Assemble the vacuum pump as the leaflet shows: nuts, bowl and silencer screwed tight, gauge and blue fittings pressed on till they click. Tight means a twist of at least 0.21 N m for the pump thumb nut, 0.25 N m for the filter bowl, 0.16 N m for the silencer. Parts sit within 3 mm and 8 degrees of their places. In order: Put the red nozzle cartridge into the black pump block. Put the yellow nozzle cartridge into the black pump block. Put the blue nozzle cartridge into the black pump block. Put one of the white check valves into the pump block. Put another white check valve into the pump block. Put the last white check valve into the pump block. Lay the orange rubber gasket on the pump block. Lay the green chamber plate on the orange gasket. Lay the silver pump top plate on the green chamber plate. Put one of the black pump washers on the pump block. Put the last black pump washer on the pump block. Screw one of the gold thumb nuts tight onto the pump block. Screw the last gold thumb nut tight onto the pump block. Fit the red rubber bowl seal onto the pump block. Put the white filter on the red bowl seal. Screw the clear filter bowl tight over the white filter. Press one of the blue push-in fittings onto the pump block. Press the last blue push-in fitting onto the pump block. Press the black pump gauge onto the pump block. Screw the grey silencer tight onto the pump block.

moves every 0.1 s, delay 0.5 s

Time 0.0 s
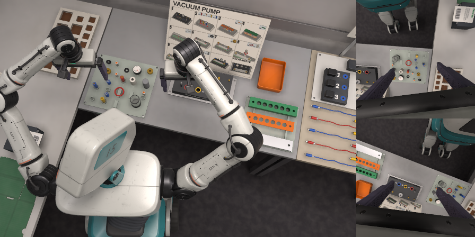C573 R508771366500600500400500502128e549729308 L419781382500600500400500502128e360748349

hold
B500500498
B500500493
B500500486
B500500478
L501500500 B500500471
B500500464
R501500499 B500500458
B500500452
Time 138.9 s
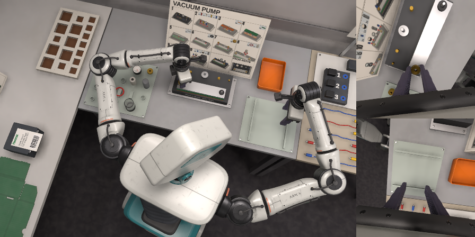C573 R611826358500600500524500597056e627777287 L505837401500600500526500404027e432784394

L500500500500478500500
L500500500500457500500
L500500500500450500500e501497500
L500500500500449500500
L500500500500449500500
L500500500500450500500e498495499
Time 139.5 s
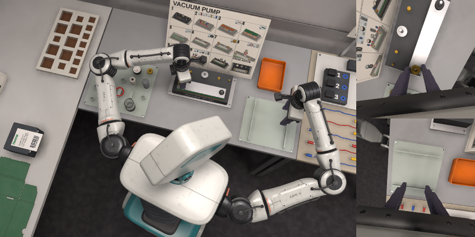C573 R611827358500600500524500597056e627777287 L505837401500600500525500403036e432784394

L500500501500450500500
L500500501500449500500
L500500500500449500500
L500500499500450500500e500497500
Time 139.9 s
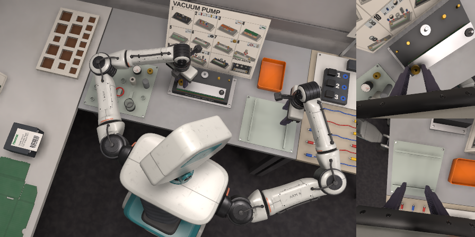C573 R611826358500600500524500597056e627777287 L505837401500600500582500442036e432783394

L500500499500450500500
L500500500500449500500
L500501500500449500500e500495499
L500500500500449500500
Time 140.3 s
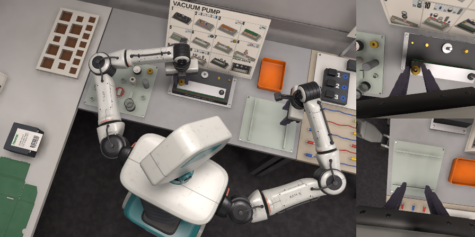C573 R611826358500600500524500597056e627777287 L505837401500600500597500525036e432782394

L500499500500450500500
L500499500500450500500
L500500500500449500500e498495499
L500500500499453500500
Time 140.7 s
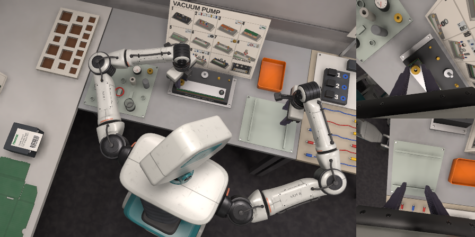C573 R611827358500600500524500597056e627777287 L505837401500600500560500580036e431781394

L500500500499471500500
L500500500500490500500
hold
L500500500500500500464
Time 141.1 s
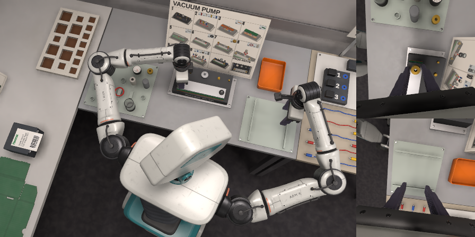C573 R611826358500600500524500597056e627777287 L505837401500600500487500599036e431779394

hold
hold
hold
hold
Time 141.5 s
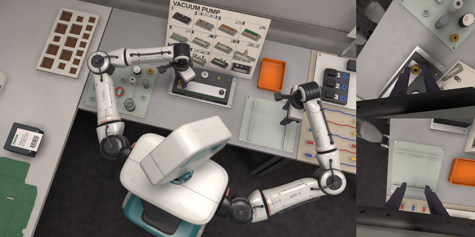C573 R611826358500600500524500597056e627777287 L505837401500600500444500583036e431778394

hold
hold
hold
L500500500500523500500
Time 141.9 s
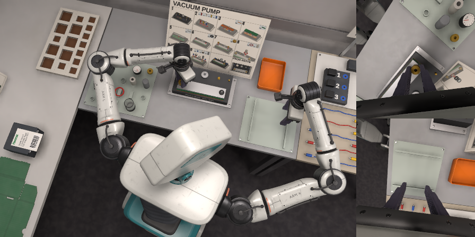C573 R611826358500600500524500597056e627777287 L505837401500600500444500583026e431778394

L500500500500545500500
L500500500500552500500e499501500
L500500500500552500500
L500500500500552500500
L500500500500552500500
L500500500500552500500e499501500
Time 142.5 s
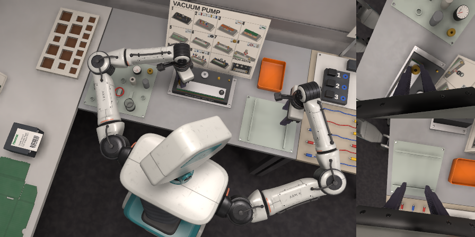C573 R611826358500600500524500597056e627777287 L505837401500600500475500597026e431779394

L500500500500552500500
L500500500500553500500
L500500500500553500500
L500500500500553500500e498502500
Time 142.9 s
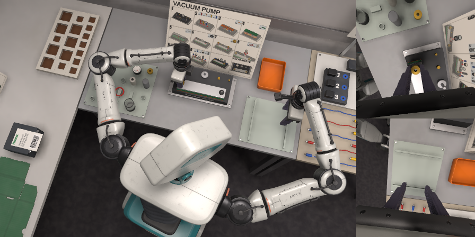C573 R611826358500600500524500597056e627777287 L505837401500600500543500590026e431780394

L500500500500553500500
L500500500500553500500
L500500500500553500500
L500500500500554500500e499501500
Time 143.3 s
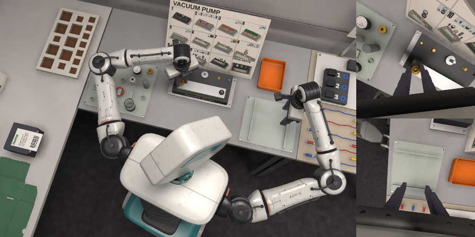C573 R611826358500600500524500597056e627777287 L505837401500600500595500532026e432781394

L500500500500551500500
L500500500500532500500
hold
L499500500500503500500
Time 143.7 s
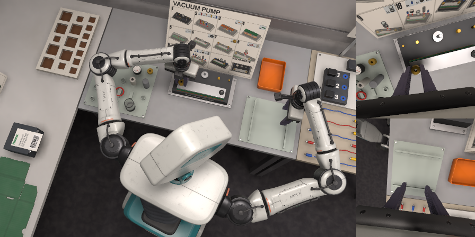C573 R611826358500600500524500597056e627777287 L505837401500600500590500457027e432783394

hold
hold
L499500500500502500511
hold
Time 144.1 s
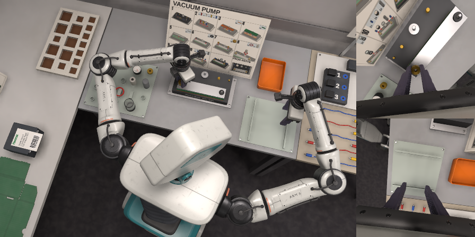C573 R611827358500600500524500597056e627777287 L505837401500600500552500415025e432784394

hold
hold
L500500500
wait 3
L500487500500499500500
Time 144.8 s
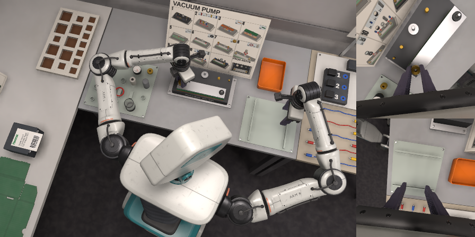C573 R611827358500600500524500597056e627777287 L505837401500600500552500414033e431784394

L499476500500497500508
L496476503500490500500
L491483505499484501500
L487490508500482500500e490493497
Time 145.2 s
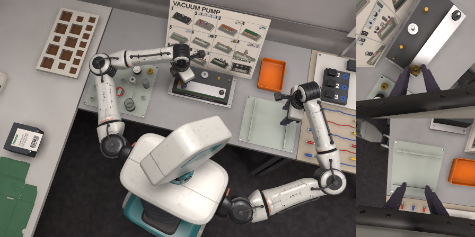C573 R611826358500600500524500597056e627777287 L505837401500600500551500414036e431784394

L484496509500482500500e486495496
L483499510500482500500
L483501511500481500500
L483502510500481500500
